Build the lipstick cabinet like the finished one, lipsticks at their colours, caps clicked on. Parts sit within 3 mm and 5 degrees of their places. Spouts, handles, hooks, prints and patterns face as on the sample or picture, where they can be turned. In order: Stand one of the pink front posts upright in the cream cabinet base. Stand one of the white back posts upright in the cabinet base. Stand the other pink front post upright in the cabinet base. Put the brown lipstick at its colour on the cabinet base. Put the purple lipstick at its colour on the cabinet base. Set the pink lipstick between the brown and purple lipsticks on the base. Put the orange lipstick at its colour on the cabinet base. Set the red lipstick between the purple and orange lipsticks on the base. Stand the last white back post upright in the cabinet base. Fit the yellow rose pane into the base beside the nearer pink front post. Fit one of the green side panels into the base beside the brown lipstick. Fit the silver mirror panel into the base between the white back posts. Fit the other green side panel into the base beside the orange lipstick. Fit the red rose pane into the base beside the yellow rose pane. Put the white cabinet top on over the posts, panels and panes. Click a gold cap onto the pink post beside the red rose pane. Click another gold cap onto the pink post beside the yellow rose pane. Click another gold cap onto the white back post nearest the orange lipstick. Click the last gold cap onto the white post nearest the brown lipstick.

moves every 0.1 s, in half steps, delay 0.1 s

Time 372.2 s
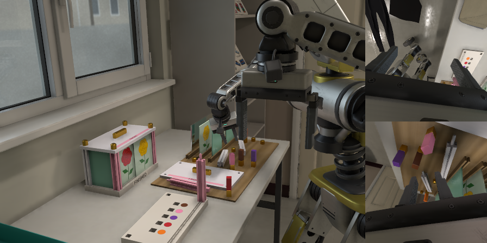C516 R544624608528587541404526511036e581549626 L538554405500600500414500551110e598527377

R477546572522514526500
R480554561519512523500
R485558546514508516500
R490550525508504510500
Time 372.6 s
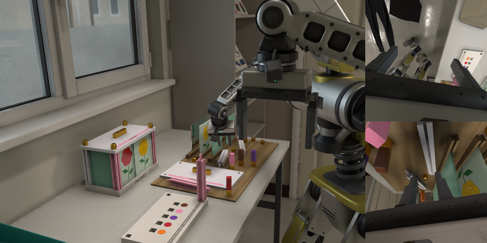C516 R539635624518583554403504526036e579550626 L538554405500600500414500551110e598527377

R497534510
R501518502501500502500
hold
R499500498
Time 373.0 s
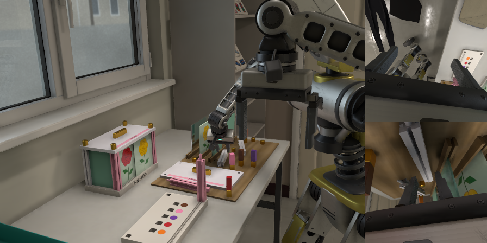C516 R538642627516582556404500527036e577551626 L538554405500600500414500551110e598527377

hold
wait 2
R500506500
R500516500
R500528500
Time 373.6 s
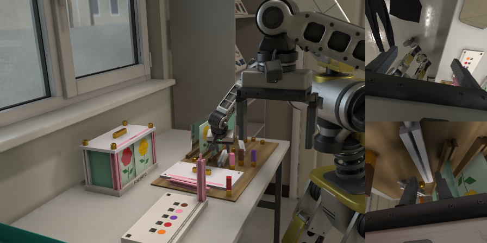C516 R538643627515582555404500527036e576551626 L538554405500600500414500551110e598527377

R500536500
R500532500
R500520500
R502508499
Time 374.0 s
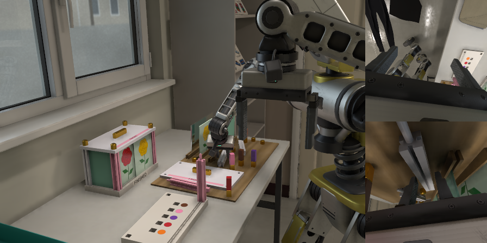C516 R538649627516582556404500527036e572554625 L538554405500600500414500551110e598527377

R502502499
hold
R500500500500500500464
hold
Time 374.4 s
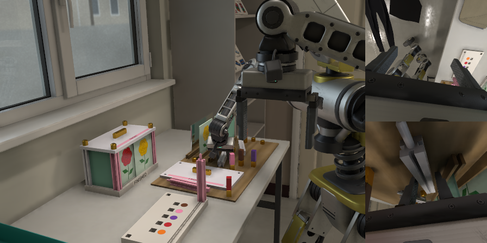C516 R538650627515582555404500527036e572554625 L538554405500600500414500551110e598527377

hold
hold
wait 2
R500486500
R500470500
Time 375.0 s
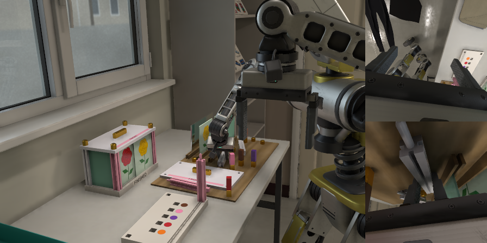C516 R538650626516582555404500527024e572553625 L538554405500600500414500551110e598527377

R500442500
R500418500e551476505
R500400500e558478502
R499394498e558480500
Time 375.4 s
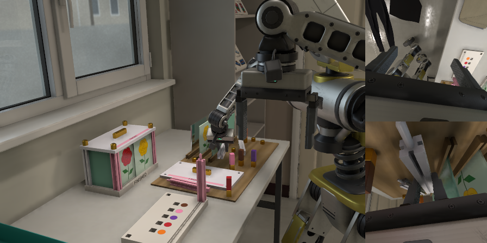C516 R538635626515582555404500527024e583548626 L538554405500600500414501551110e598527377

R495392493498500501500e552486498
R490394484496500501500
R478406463491502503500
R465424440483502506500
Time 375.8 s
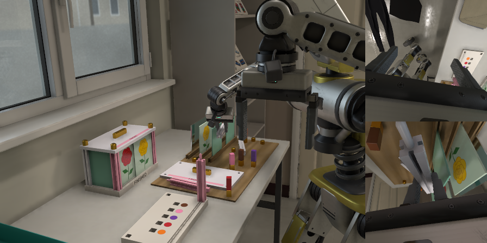C516 R537612624514584553404499527024e591547626 L538554405500600500414500551110e598527377

R451450420477502508500
R444474405474502510500
R441492398473502512500
R441500398471502513500
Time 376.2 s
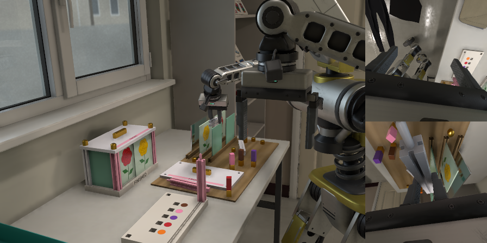C516 R526603605509592538404498529024e578551626 L538554405500600500414501551110e598527377

R439504399470502511500
R441504398470502511500
R441504396471502513500
R441506396471502513500
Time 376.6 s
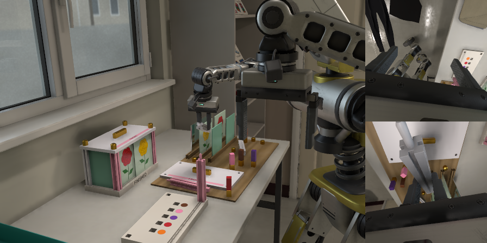C516 R515603586502598519405496531024e567554624 L538554405500600500414501551110e598527377

R441506398470502511500
R441506398470502511500e442510476
R441508398470502511500e443506472
R441510398470502511500
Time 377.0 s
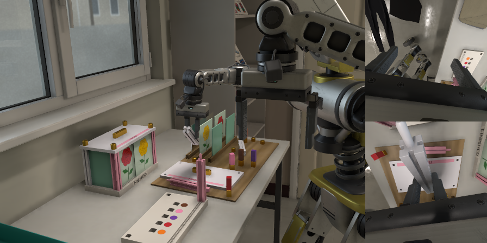C516 R500605561493600494406495534024e549558617 L538554405500600500414500551110e598527377

R442510400470502511500
R442510400471502513500
R440512401469502514500
R440514401470502511500
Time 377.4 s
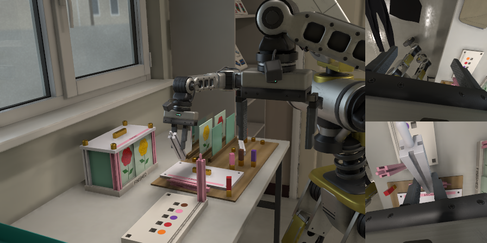C516 R487607538484595473407495536024e538562609 L538554405500600500414500551110e598527377

R440514401470502511500
R440514401470502511500
R441516402470502511500
R443516402470502511500
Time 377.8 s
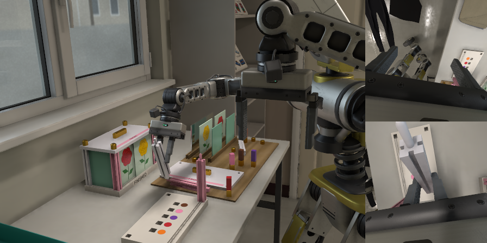C516 R474610516477585452408497538024e529568599 L538554405500600500414500551110e598527377

R443516402471502513500
R441518402471500513500
R442524406472500510500e473536433
R446532411472502510500
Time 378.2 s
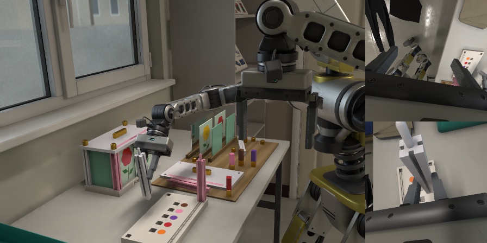C516 R461614494471570435408499539024e522577584 L538554405500600500414500551110e598527377

R454544427477502508500
R466554447483502506500
R480548473491502505500
R493536492
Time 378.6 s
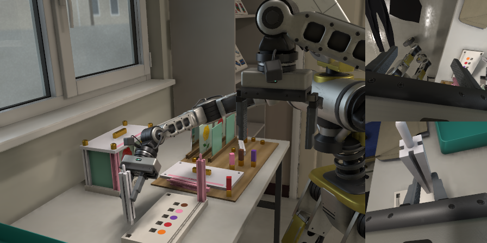C516 R453623480468558425409501540024e520585572 L538554405500600500414500551110e598527377

R498518501
R499508503
R499502503
hold
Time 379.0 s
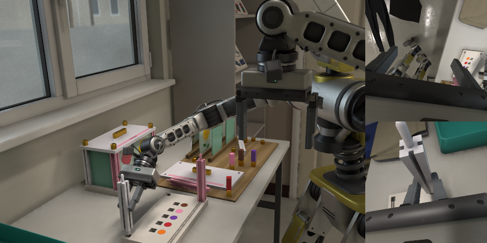C516 R452627480467558425409500541024e521586572 L538554405500600500414500551110e598527377

hold
R501504502
R503510501500498500500
R501514502
R501512502
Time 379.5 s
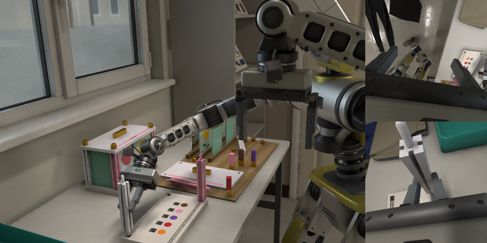C516 R452628480467558425408500540024e521587571 L538554405500600500414500551110e598527377

R501512502
R500512500
hold
hold
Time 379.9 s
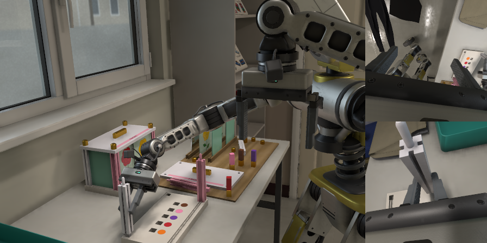C516 R452629480467557425408500540024e521588571 L538554405500600500414500551110e598527377

R500518500
R500524500
R500532500504500499500
R500542500506500498500
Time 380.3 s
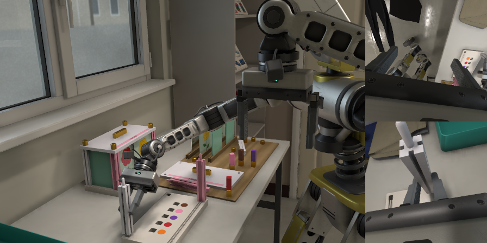C516 R452630480467557425408500540024e521589571 L538554405500600500414500551110e598527377

R500544500508500497500
R501540502
R501534502
R501532502
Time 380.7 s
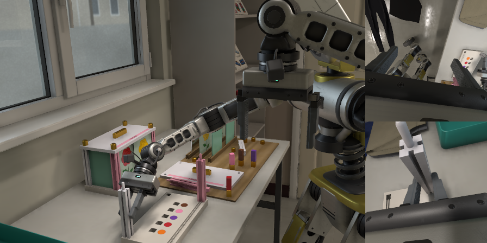C516 R452632480467558425408500540024e521589570 L538554405500600500414500551110e598527377

R501528502
R501522502504500499500
R501516502
R501512502502500499500
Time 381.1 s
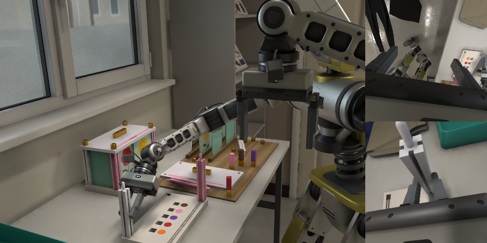C516 R452632480467558425408500540024e521589570 L538554405500600500414500551110e598527377

R501510502
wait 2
R501506502
R501504502502500499516
R501502502
hold
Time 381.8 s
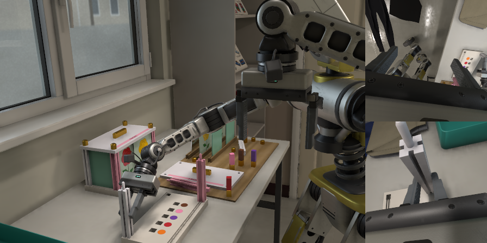C516 R452633480467558425408500540040e522589570 L538554405500600500414500551110e598527377

hold
R500500500
R503490508
R507480514
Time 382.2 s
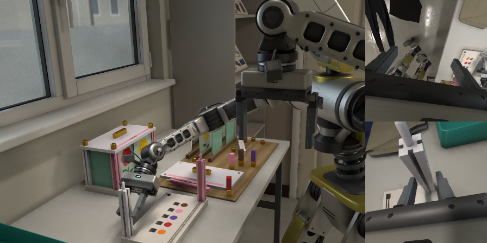C516 R453632480467558425408500540040e522589571 L538554405500600500414500551110e598527377

R509466518
R509458520499500498500
R510468522501504491500
R513484525500506483492
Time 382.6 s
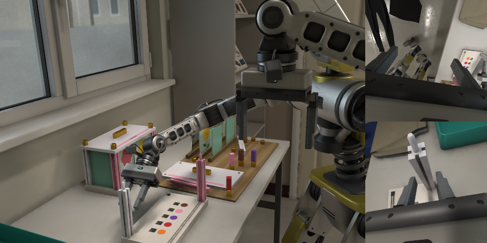C516 R454625484468558426409501541040e522585578 L538554405500600500414500551110e598527377

R518496532501508474500
R521502539502512470500
R524506542503514467500
R527508544502514465500
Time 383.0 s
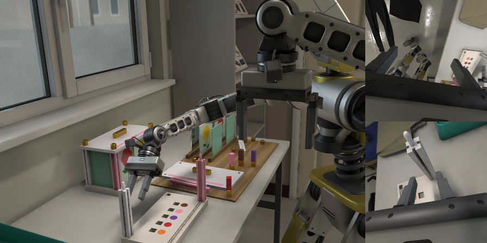C516 R459624492474565429414518548036e523582583 L538554405500600500414500551110e598527377

R527510544502514465500
R527512544505516466500
R527510544507516466500
R525510544507516468500
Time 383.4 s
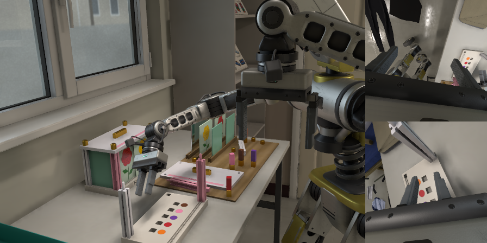C516 R465626501484572433428538558032e525580589 L538554405500600500414500551110e598527377

R525512544507516468500
R527512544507516468500
R527510544507516468500
R527510544507518468500
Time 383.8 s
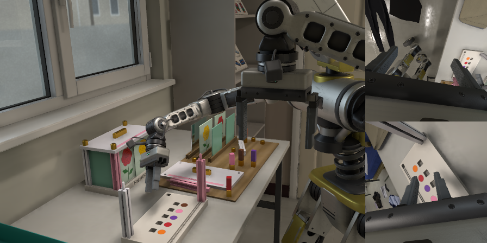C516 R470629511495578438447550568032e527578593 L538554405500600500414500551110e598527377

R525510544510518469500
R527510544510518469500
R525508544511518471500
R527510544511518471500
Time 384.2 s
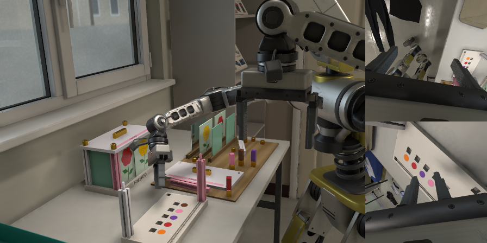C516 R476631520505582443470556578032e529576597 L538554405500600500414500551110e598527377

R527510544512518470500
R527510544512520470500
R525508544513520472500
R525508546515518471500
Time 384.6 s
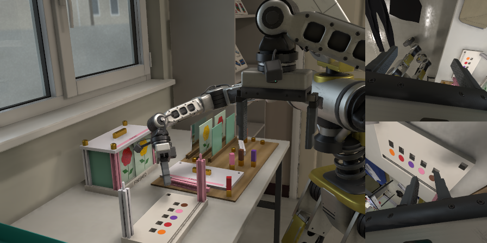C516 R482633530516584449495552585032e531575600 L538554405500600500414500551110e598527377

R525508546516518473500
R527510544516520473500
R527510544518520472500
R525510544518520472500
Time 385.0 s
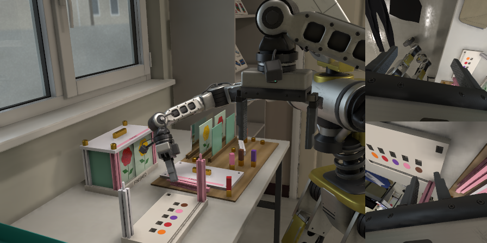C516 R488635540527585456518541590032e533573602 L538554405500600500414500551110e598527377

R527508544518518474500
R527510545518518474500
R525510546521520475500
R525514544521520475500
